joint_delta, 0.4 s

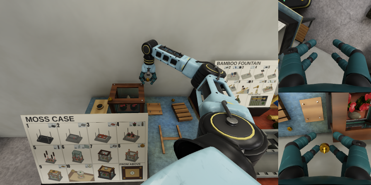R joints 73 65 -65 79 80 -98 -35, 511 -441 229, 0 -1 -100, 68 73 0, 36, tips 18 -26 131, 19 26 131, -19 19 131, -19 -19 131. L joints 124 76 -122 104 -83 88 109, 444 393 252, 1 0 -100, 10 100 0, 36, tips 19 26 131, 19 -26 131, -19 -26 131, -19 26 131. Torso joints 751. Base. Head -39 44. Camera 117 -51 655, 56 -45 -70, -62 -78 0

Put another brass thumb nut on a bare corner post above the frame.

R501457494482488506467499t500500499i500500500m500488496r500513496 L501502500502500500500500t500500500i500500500m500500500r500500500
